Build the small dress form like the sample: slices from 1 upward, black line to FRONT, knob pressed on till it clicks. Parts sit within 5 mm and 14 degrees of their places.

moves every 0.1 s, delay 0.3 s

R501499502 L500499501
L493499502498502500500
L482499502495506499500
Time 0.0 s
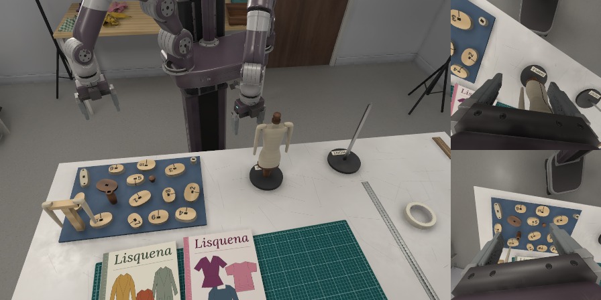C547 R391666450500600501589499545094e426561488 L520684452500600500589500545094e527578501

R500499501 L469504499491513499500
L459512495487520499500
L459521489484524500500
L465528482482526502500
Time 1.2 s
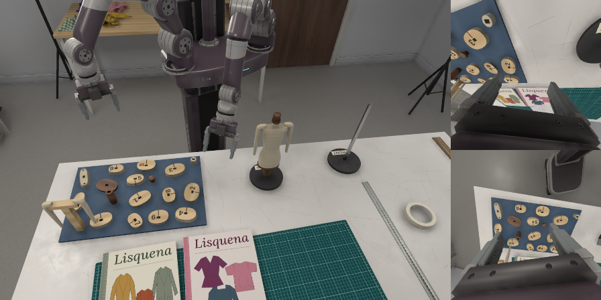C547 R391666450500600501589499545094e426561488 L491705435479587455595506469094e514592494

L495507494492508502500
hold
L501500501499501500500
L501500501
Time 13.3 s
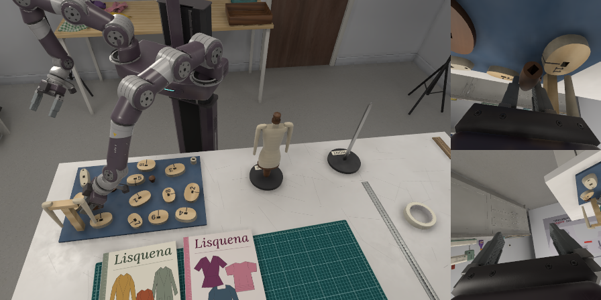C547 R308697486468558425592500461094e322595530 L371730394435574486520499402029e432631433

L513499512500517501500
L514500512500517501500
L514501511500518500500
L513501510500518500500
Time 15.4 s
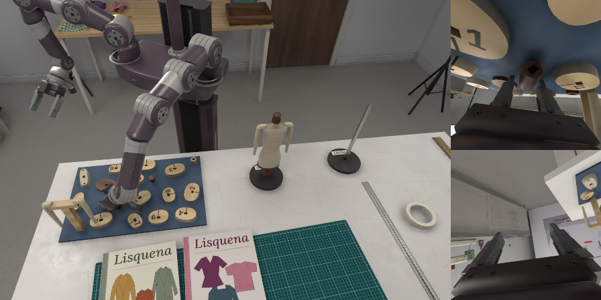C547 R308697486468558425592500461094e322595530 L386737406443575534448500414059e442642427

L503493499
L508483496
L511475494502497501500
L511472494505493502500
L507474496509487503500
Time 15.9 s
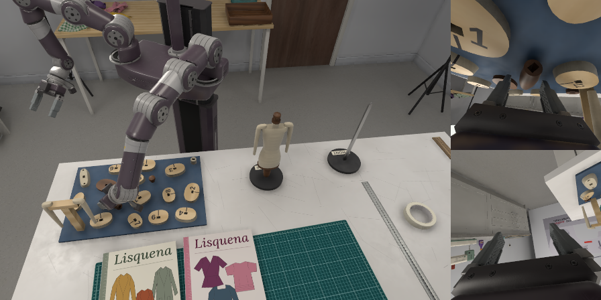C547 R308697486468558425592500461094e322595530 L387735406443575534448500414060e442641427

L502480497513481503500
L499484498516476504486
L499485498518474504500
L500485498518474504500
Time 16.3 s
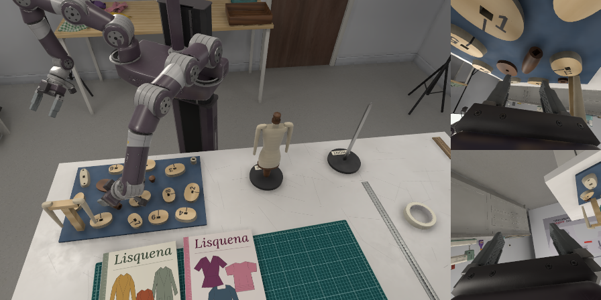C547 R308697486468558425592500461094e322595530 L390725404436570532461506408060e446631424

L499484498518474504500
L499484498518473504500
L500484498519473503500
L501485498519473503500
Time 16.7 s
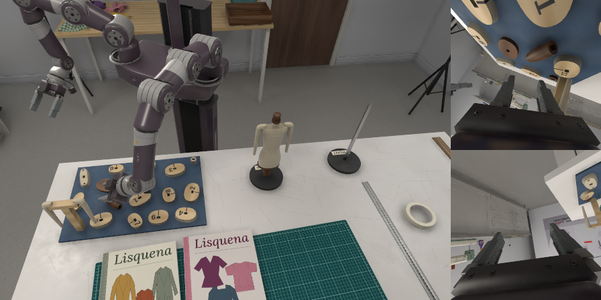C547 R308697486468558425592500461094e322595530 L389719403423559522495529404046e449627423

L501485497518473503500
L501485497517473503500
L501485497517473502500
L501485496517473502500
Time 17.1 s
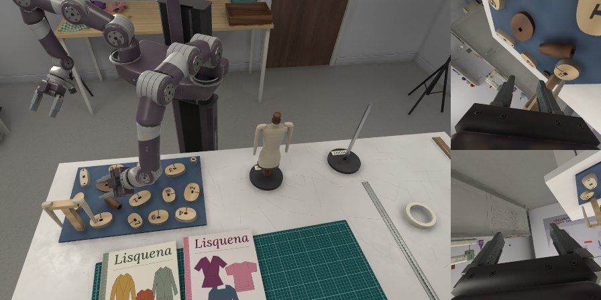C547 R308697486468558425592500461094e322595530 L388712402415552504529554421046e450620424

L502486496516472503500
L502487496515471503500
L503488496514471503500
L503488496513471503500
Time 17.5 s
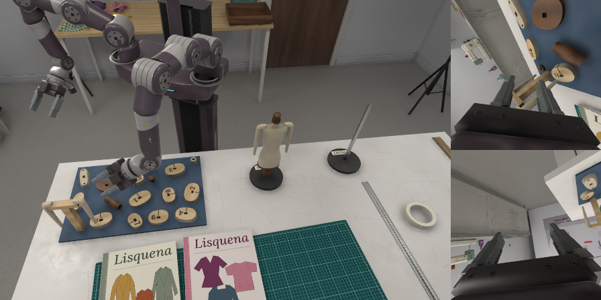C547 R308697486468558425592500461094e322595530 L388706400415551483552571452046e448612427

L504489496511470504500
L504491496510469505500
L504493496509469506500
L504494496508469507500
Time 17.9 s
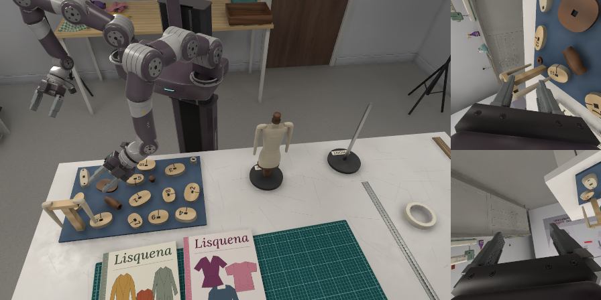C547 R308697486468558425592500461094e322595530 L389702398425553460560579492046e442605433

L505496496506468508500
L505497497505468509500
L505499497504469510500
L505502498503469511500
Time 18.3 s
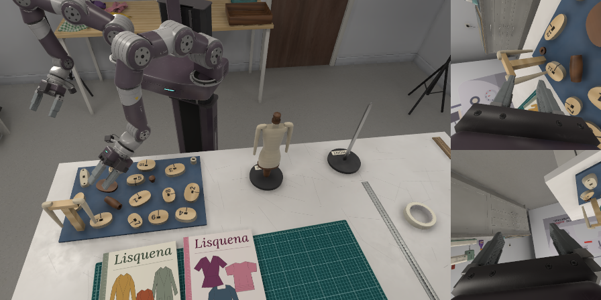C547 R308697486468558425592500461094e322595530 L391699396443554437548583528046e434601441

L505504498502469513500
L505505498501470514500
L505506498500471515500
L505507499500471516500
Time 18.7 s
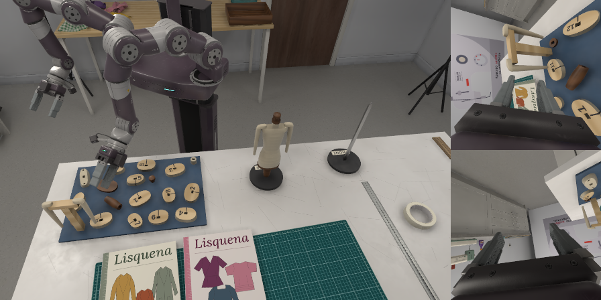C547 R308697486468558425592500461094e322595530 L392700395467551421518586548046e425602450

L505508500500471517500
L505509501500472517500
L504510501500472517500
L505510501500473518500
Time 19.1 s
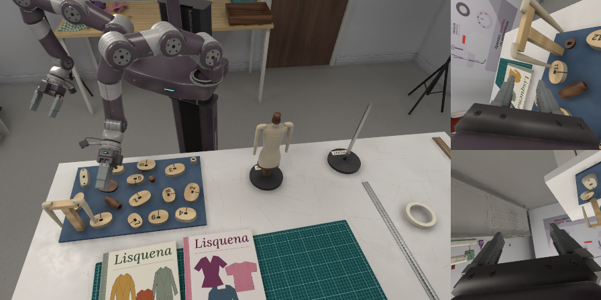C547 R308697486468558425592500461094e322595530 L394703394492548413478585549046e417609456

L505511502500473519500
L505511502501473519500
L504511502501474519500
L504511502501474520500
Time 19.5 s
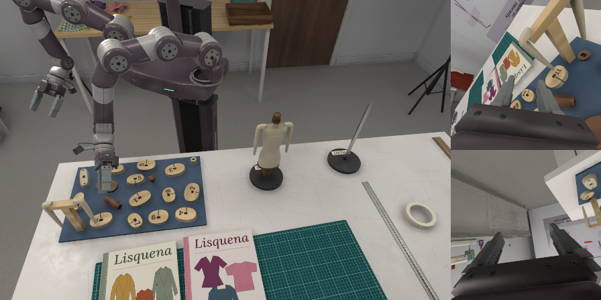C547 R308697486468558425592500461094e322595530 L396707395514549414441574532046e413616459

L504512503501474520500
L504511503502474519500
L503512503503474519500
L502511503503473519500
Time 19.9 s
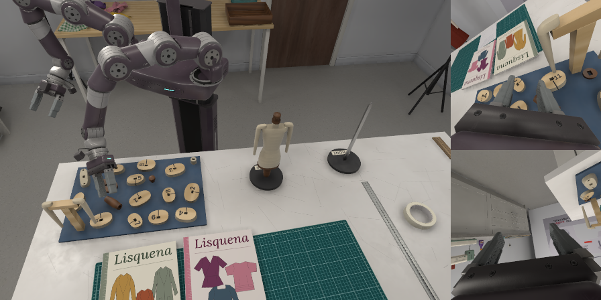C547 R308697486468558425592500461094e322595530 L397712395531557423415553505046e412621459

L503512504503474519500
L502511504504474519500
L501511504505473518500
L501510505505473517500
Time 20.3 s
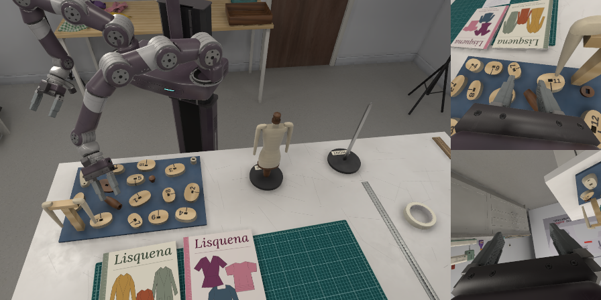C547 R308697486468558425592500461094e322595530 L397718396540569439408528472046e413625456

L501510505505473517500
L500508504505474516500
L500507504506476515500
L500505503505480512500
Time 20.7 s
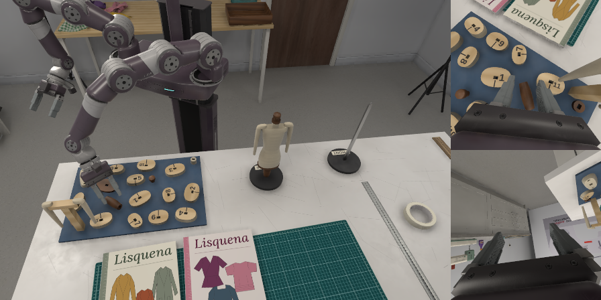C547 R308697486468558425592500461094e322595530 L398723398540582460421509439046e415627451

L500503503504484510500
L500501503503489507500
L501500502
hold
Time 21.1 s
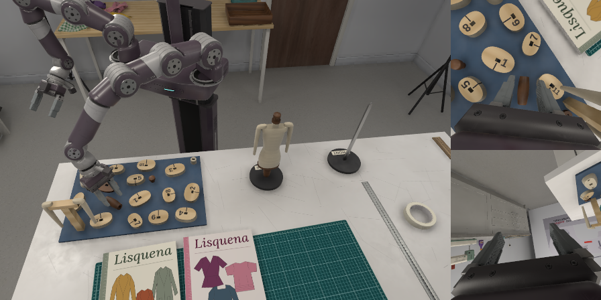C547 R308697486468558425592500461094e322595530 L397726399533592478444500417046e419628446

hold
L499507502
L497515504501500501500
L495520506
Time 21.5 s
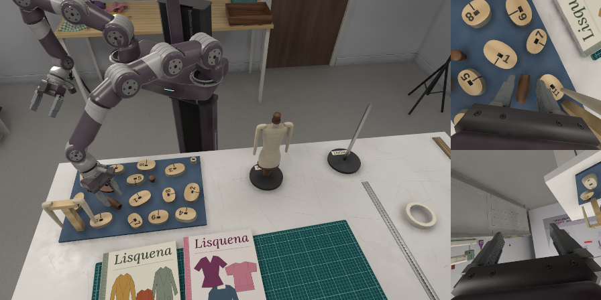C547 R308697486468558425592500461094e322595530 L397726400530594482450500414046e420628445

L492521506
L492520506
L494516506
L497509503500501501500
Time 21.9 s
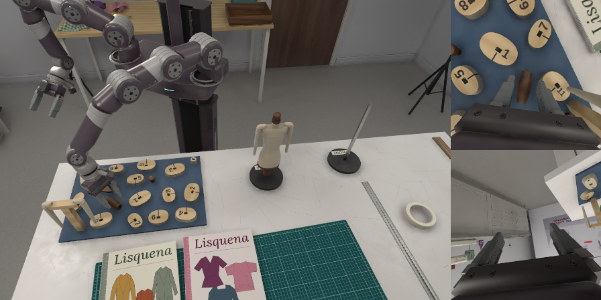C547 R308697486468558425592500461094e322595530 L395733401530594483450500414046e419634445

L499503501500501501460
L501499500500500501460
L502499501500500500465
hold
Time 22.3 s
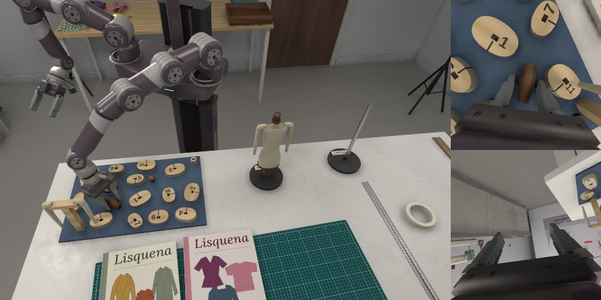C547 R308697486468558425592500461094e322595530 L392738403529594483449500414046e419643447

L501497501
L502487501
L502475500500501500500
L502463500502506499500
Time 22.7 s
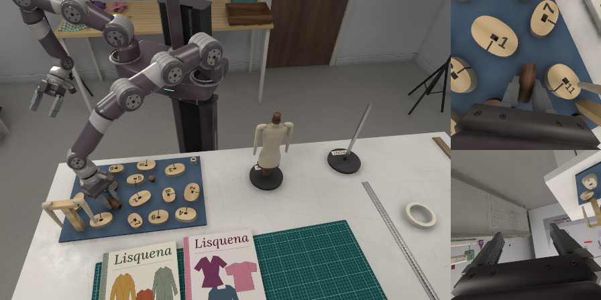C547 R308697486468558425592500461094e322595530 L392738403529594483449500414029e419643447

L503457501505512498500
L508453501508520497500
L514454502511526496500
L522453503512530495500
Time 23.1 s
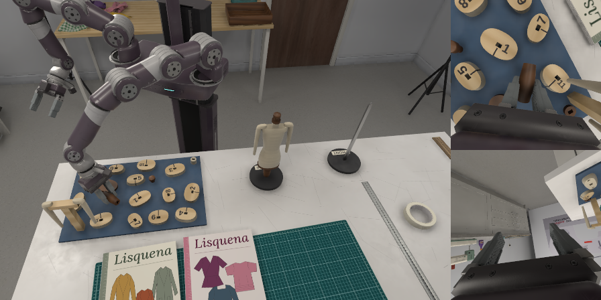C547 R308697486468558425592500461094e322595530 L392728403529594483444502417029e418633447

L529450503513530494500
L537448504513530494500
L543448505513529494500
L549450506512528494500
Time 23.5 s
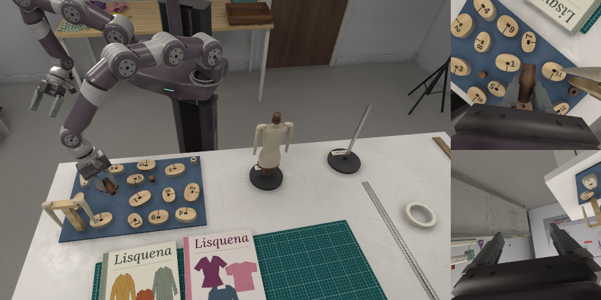C547 R308697486468558425592500461094e322595530 L398709403528595486418516445029e421612446

L553453507511526494500
L556455507509523495500
L557457507508521495500
L559459508507520495500
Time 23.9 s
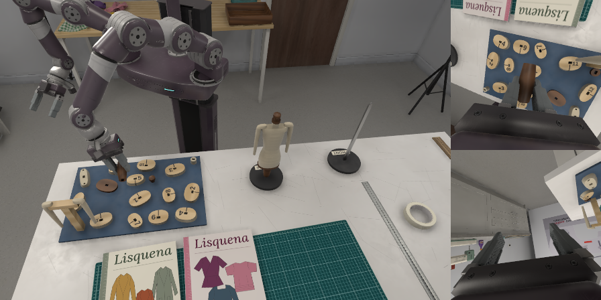C547 R308697486468558425592500461094e322595530 L416688405530595490405528485029e432590448

L561461509506518494500
L562464509505516494500
L563466509504515494500
L564467510503513493500
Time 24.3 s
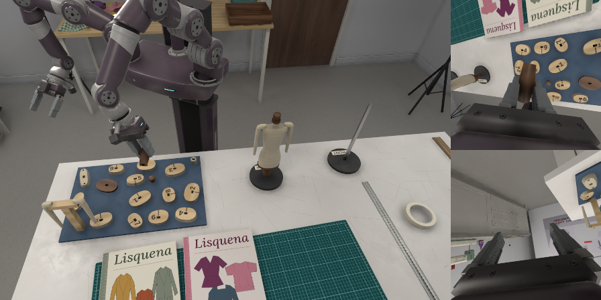C547 R308697486468558425592500461094e322595530 L439671408533594490407534517029e448572454

L565469511501511493500
L566471511501510492500
L566473512501508491500
L568474512500506490500
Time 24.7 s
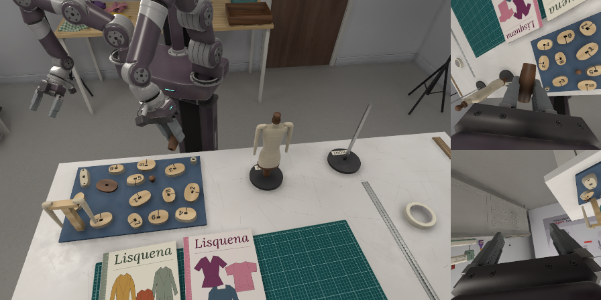C547 R308697486468558425592500461094e322595530 L465658412538592487416540536029e464560464

L569475513500505489500
L569477514501504487500
L570478515502502486500
R501499500 L570479516503501485500
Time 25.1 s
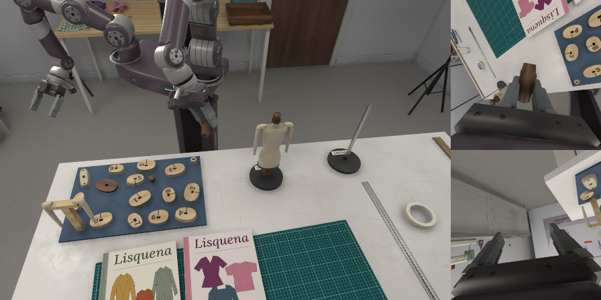C547 R308697486468558425592500461094e322595530 L491647417546587483425548545029e476553477

L570481516504500485500
L570483518506500484500
L571484519507500483500
L570485520509500483500
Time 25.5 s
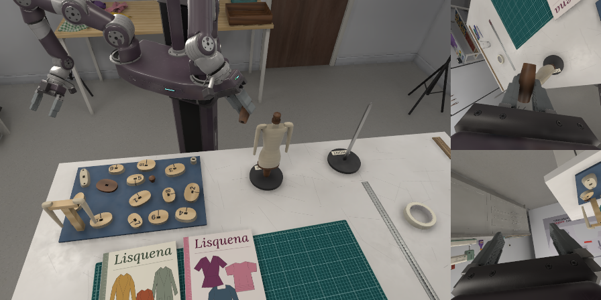C547 R308697486468558425592500461094e322595530 L519639424560578484437559550029e481551487

L570487520511500484500
L570489521513501484500
L570491521514502485500
L569493522515503485500
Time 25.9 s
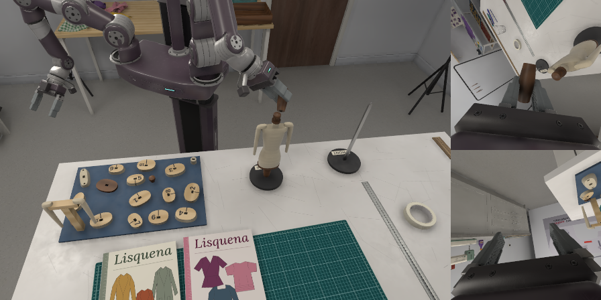C547 R308697486468558425592500461094e322595530 L548633432576565491450565557029e484552487

L569495523515505486500
L569497523516507487500
L568500523516509488500e539512490
L566504523517512488500e543515495
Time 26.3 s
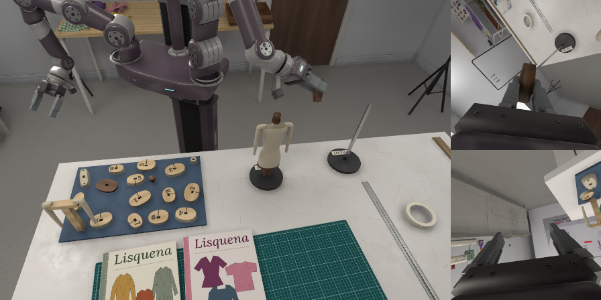C547 R308697486468558425592500461094e322595530 L576630441587549500465561572029e493554480

L566507523517515489500e545518501
L563511522517518490500e546522508
L557514520517521491500e545524514
L548519518518524493500e542524520
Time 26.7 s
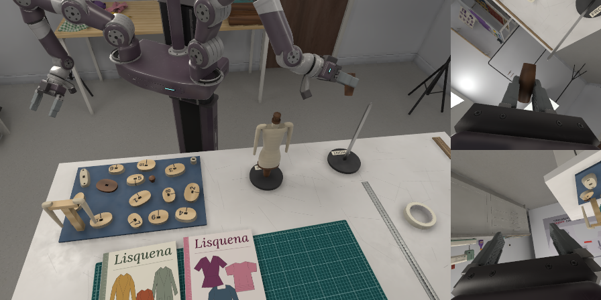C547 R308697486468558425592500461094e322595530 L604631450594535497486546588029e508559477

L538521515518525495500e538523524
L526522511517525496500e531520523
L516521507516524498500e525518521
L507517504513520499500e517513516
